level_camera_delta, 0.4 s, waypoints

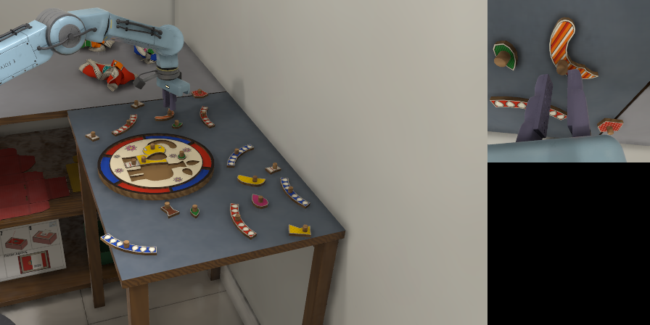R -181 786 1573, 0 100 -1, -73 1 68, 18. Base. Camera 831, 3 53 85, 100 -6 0

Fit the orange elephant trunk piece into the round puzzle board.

R500520499501500501500
